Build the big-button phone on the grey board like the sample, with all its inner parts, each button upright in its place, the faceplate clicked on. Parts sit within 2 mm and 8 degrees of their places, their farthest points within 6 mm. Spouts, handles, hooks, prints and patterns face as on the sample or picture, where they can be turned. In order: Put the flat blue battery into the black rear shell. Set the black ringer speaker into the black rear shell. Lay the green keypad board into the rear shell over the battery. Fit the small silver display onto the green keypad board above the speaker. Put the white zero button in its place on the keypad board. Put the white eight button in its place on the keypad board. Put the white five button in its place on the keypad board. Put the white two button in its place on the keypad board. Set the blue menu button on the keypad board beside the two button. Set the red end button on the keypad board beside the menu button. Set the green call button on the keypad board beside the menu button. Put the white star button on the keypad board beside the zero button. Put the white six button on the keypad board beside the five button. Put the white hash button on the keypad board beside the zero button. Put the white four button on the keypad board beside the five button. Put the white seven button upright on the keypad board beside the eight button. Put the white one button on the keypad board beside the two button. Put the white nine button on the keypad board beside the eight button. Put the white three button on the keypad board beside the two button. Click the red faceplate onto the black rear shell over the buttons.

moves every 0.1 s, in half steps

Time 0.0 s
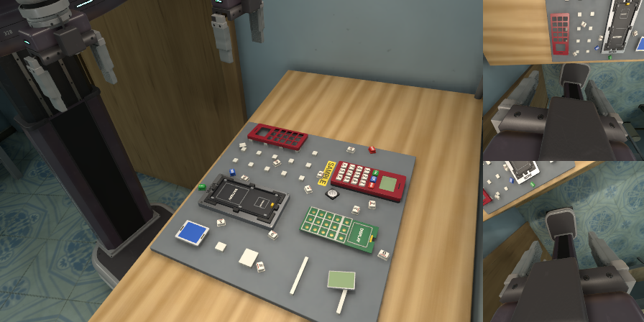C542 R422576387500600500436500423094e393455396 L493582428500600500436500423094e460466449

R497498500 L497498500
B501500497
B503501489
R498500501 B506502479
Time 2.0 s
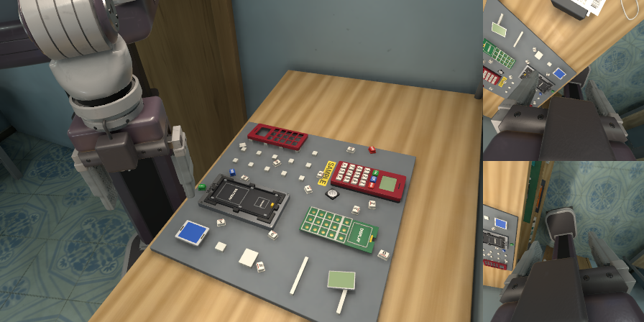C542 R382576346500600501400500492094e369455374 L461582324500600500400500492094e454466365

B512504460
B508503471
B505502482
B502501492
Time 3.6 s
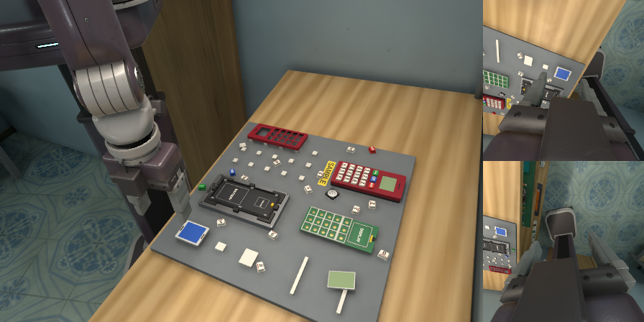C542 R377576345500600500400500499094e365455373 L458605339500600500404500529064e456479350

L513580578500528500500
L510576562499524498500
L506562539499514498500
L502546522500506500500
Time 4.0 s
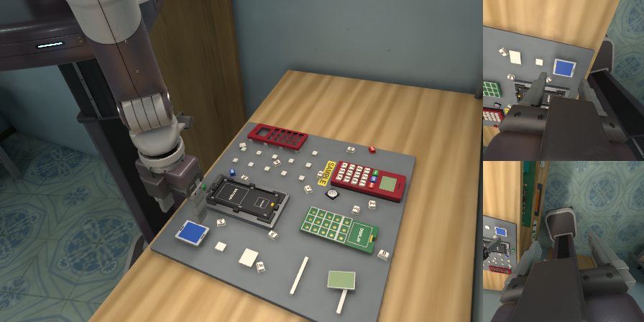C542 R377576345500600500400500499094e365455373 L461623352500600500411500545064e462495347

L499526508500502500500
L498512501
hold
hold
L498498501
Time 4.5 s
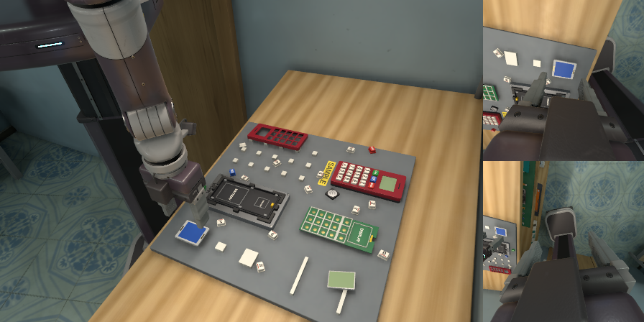C542 R377576345500600500400500499094e365455373 L461626352500600500411500546064e463499347

hold
hold
hold
L498496504
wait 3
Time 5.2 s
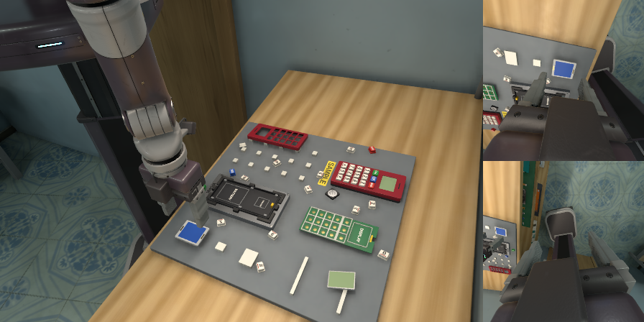C542 R377576345500600501400500499094e365455373 L461625353500600500411500546064e463499347

L497510503499500498500
L497524503
L498538501499500498500
L498546501
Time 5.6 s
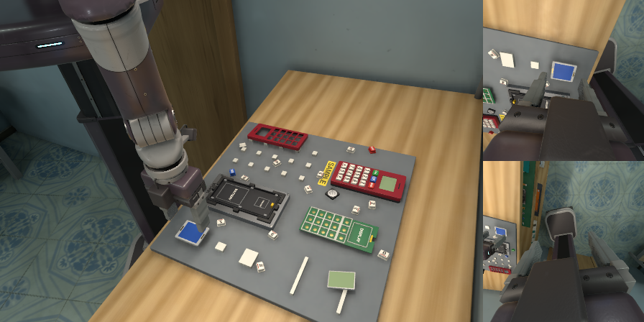C542 R377576345500600500400500499094e365455373 L461629353500600500411501546064e462504346

L498542501
L498530501
L498518501
L498508501
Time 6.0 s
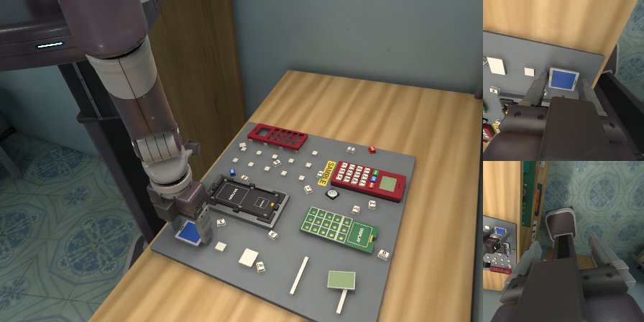C542 R377576344500600500400500499094e365455373 L461638353501600500411501546064e462511345

hold
hold
L500498503499500498487
hold
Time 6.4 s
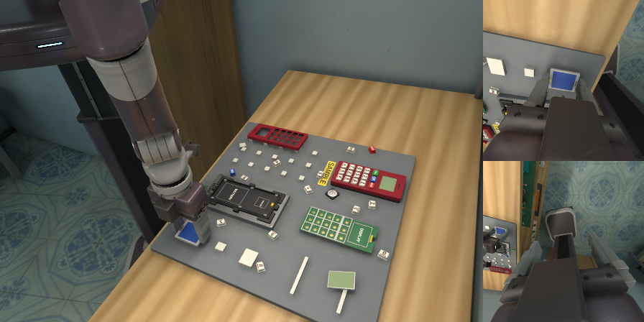C542 R377576344500600500400500499094e365455373 L461638353501600499411502546054e462512345

hold
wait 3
L498498501500500500510
hold
hold
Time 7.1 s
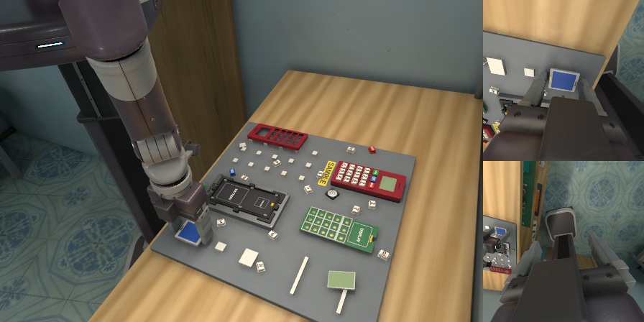C542 R377576344500600500400500499094e365455373 L461638353501600499411501546064e462512345

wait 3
L498500501
L498502501
hold
hold
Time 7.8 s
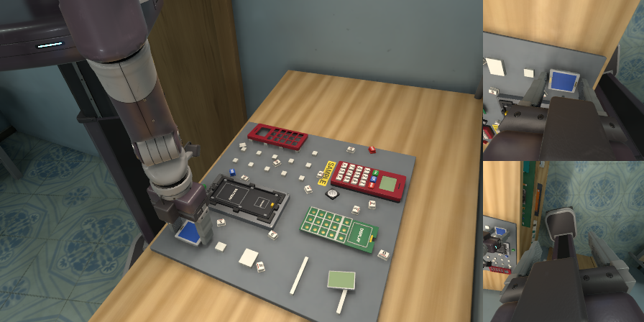C542 R377576344500600500400500499094e365455373 L461639352501600499411501546064e462512345

L500498503498500501487
hold
L500498503500500500500
L498498501
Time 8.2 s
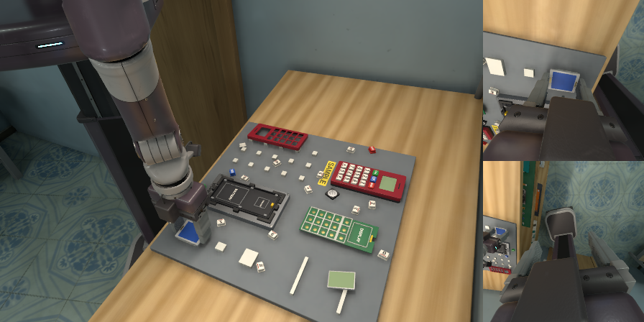C542 R377576345500600500400500499094e365455373 L461639353501600499411501546054e463512345

hold
L498498501500500500496
hold
hold
L498486501
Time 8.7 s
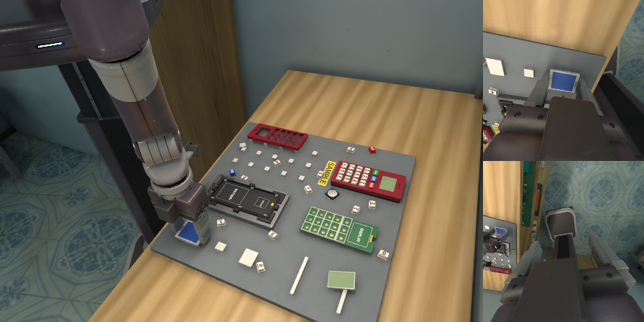C542 R377576344500600501400500499094e365455373 L461639352501600499411501546054e462512345

L500474503
L505472509
L514478520501500502500
L532488541
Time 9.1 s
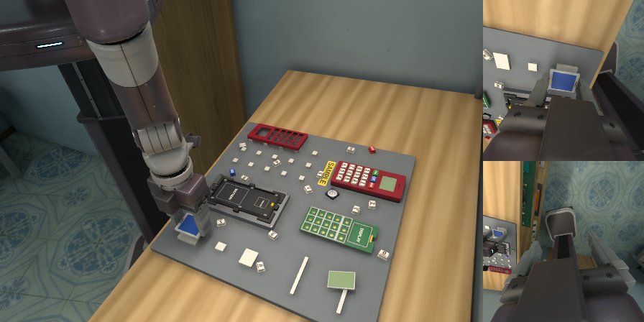C542 R377576344500600501400500499094e365455373 L462634354500600499411501546054e465507346

L550496563
L561498574
L564498577
L553500567502500499500
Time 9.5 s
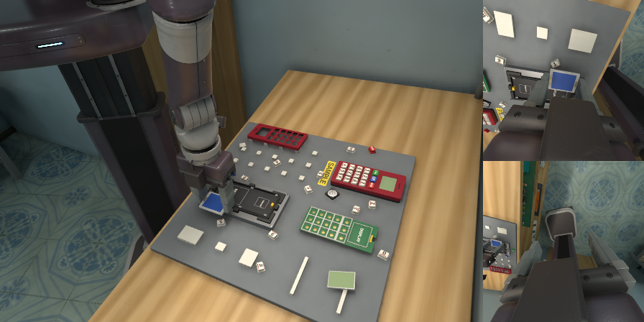C542 R377576345500600501400500499094e365455373 L474633368499600499411500546054e483508356

L536500550
L520500530500500497500
L509500514
L501500504
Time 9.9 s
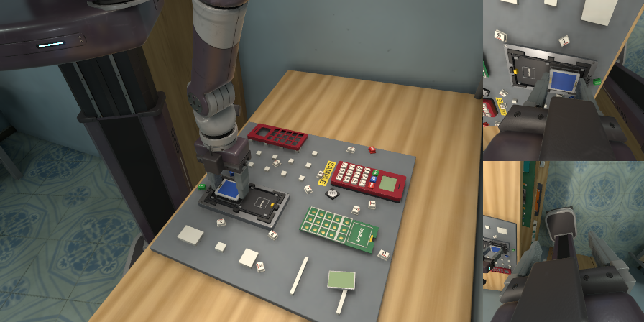C542 R377576345500600500400500499094e365455373 L480634375500600499411501546054e491509363

L500500503
hold
L497500503
hold
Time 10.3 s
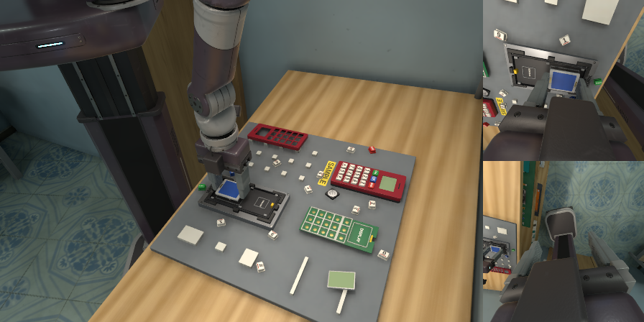C542 R377576344500600501400500499094e365455373 L480634375500600499411501546054e492509363

L498498501
hold
hold
L498500501
L500502503
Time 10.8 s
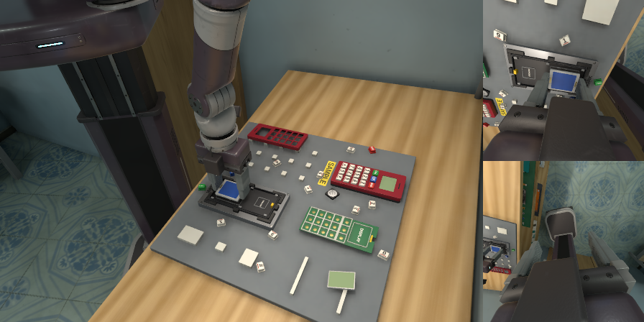C542 R377576344500600501400500499094e365455373 L480634375500600499411501546054e492509363

L500504503
hold
L498502501
hold
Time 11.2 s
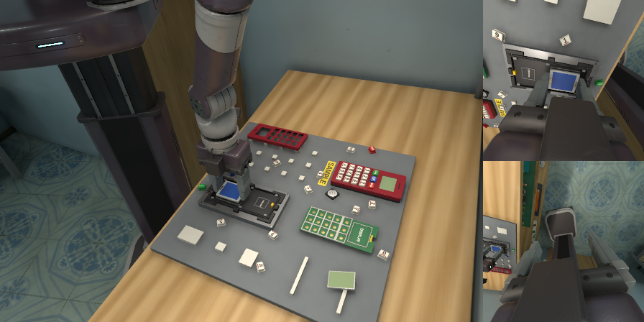C542 R377576344500600501400500499094e365455373 L481635375500600499411501546054e492510363

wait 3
L498500501499502498500
L498502501
L497504503
L498504504
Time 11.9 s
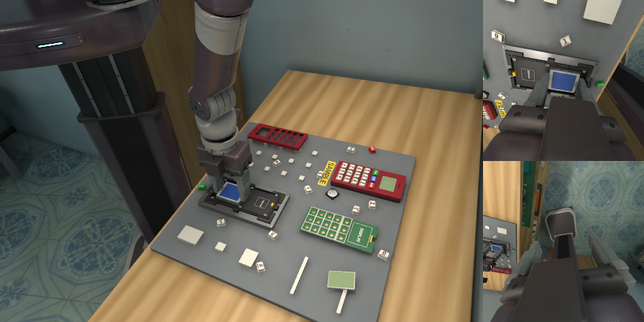C542 R377576344500600501400500499094e365455373 L481636375501600499412501547054e492511363

L498504504
hold
L498500501
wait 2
L498500501500500500510
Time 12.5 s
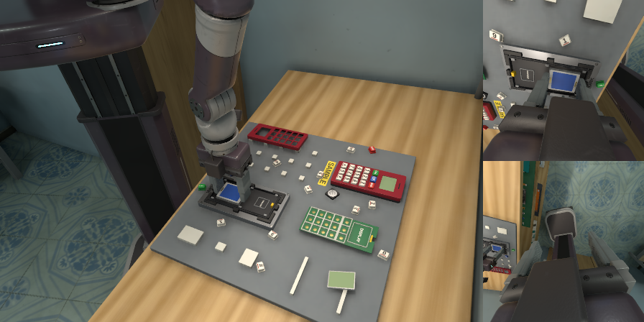C542 R377576345500600500400500499094e365455373 L481637375501600499412501547054e492512363

L498500501500500500504
hold
hold
hold
hold
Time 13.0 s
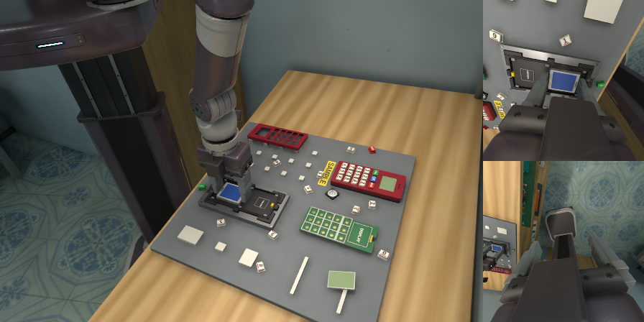C542 R377576344500600501400500499094e365455373 L481637375501600499412501547058e492512363

L497492503
L497486503
L497488503
hold
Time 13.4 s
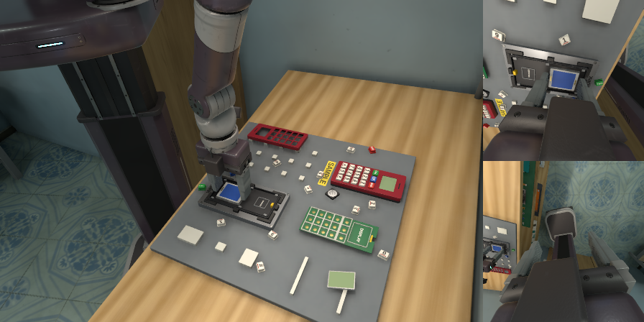C542 R377576344500600501400500499094e365455373 L480635375501600499412501547058e492510363

L498496501
L498498501500500500464
L498498501
hold
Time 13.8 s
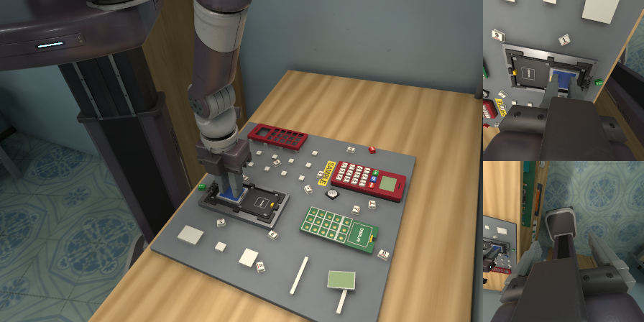C542 R377576344500600501400500499094e365455373 L480635375501600499412501547022e492510363

hold
hold
L498504501
L500510503
L500512503
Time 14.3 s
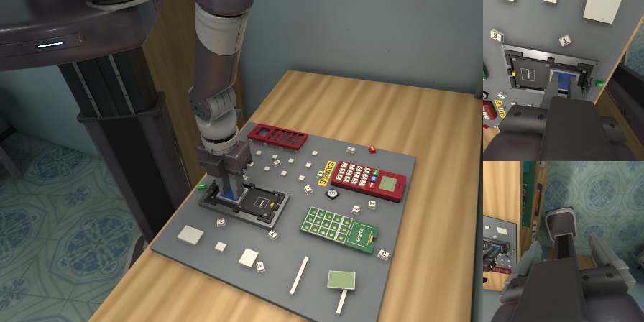C542 R377576344500600501400500499094e365455373 L481636375501600499412501547022e492511363

L497514503
L497520503
L497526503
L497528503
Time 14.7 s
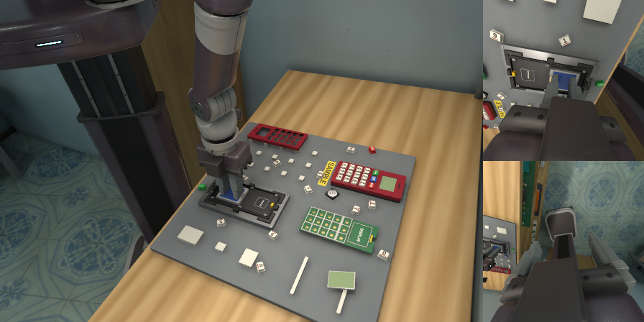C542 R377576345500600500400500499094e365455372 L481636375501600499412501547022e492512363

L502500499500500500500
hold
hold
hold
